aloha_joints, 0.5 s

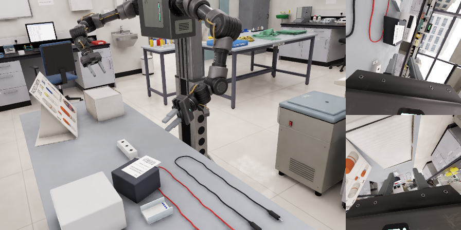R joints 74 33 -89 99 -48 12 66, 493 -50 236, -11 69 -71, -99 -2 14, 50. L joints 46 74 -119 78 53 -18 6, 502 665 159, 93 18 -31, 30 6 95, 30. Torso joints 886. Base. Camera 982 1453 580, -50 -78 -38, -82 56 -6
[0.811, 1.286, -2.075, 1.356, 0.918, -0.309, 0.113, 0.27, 1.285, 0.581, -1.558, 1.731, -0.830, 0.201, 1.155, 0.46, 0.886, 0.000, 0.000, 0.000]

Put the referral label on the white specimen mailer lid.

[0.806, 1.294, -2.077, 1.366, 0.932, -0.309, 0.107, 0.27, 1.284, 0.591, -1.556, 1.754, -0.829, 0.189, 1.163, 0.46, 0.887, 0.098, 0.003, 0.073]
